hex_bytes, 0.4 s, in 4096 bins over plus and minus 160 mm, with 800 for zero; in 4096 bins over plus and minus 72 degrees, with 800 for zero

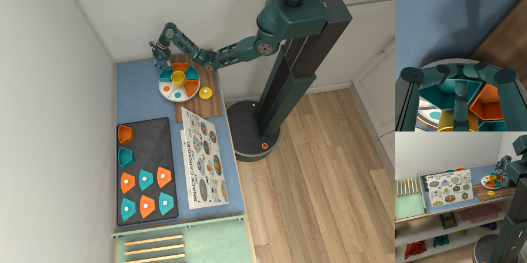R -254 1041 825, 1 100 -8, 97 1 24, 12, tips 0 -14 150, 11 6 151, -13 8 152. Base. Camera 1117, -6 93 37, 100 6 0

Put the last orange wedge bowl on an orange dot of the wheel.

6946F561D83182A790CDC8007A481A8528368107BF82280E800800800
